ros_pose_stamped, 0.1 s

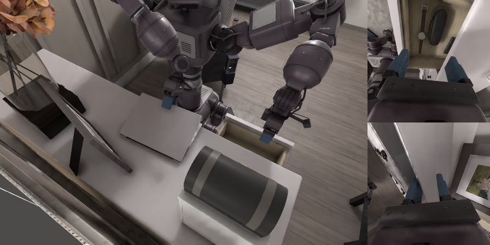R 493 166 1148, 66 5 -75, 75 6 66, 35. L 383 562 1122, 12 0 -99, 99 0 12, 83. Camera 941 524 1829, -49 -31 -82, -53 85 -1
right_pose: {position: {x: 0.4925, y: 0.1662, z: 1.1478}, orientation: {x: 0.634, y: 0.689, z: 0.257, w: 0.239}}
right_gripper: {position: 0.0347}
left_pose: {position: {x: 0.3834, y: 0.5622, z: 1.1218}, orientation: {x: 0.706, y: 0.706, z: 0.044, w: 0.042}}
left_gripper: {position: 0.0831}

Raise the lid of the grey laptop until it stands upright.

right_pose: {position: {x: 0.5061, y: 0.1679, z: 1.1862}, orientation: {x: 0.625, y: 0.678, z: 0.284, w: 0.263}}
right_gripper: {position: 0.0341}
left_pose: {position: {x: 0.3833, y: 0.5624, z: 1.1216}, orientation: {x: 0.706, y: 0.706, z: 0.044, w: 0.042}}
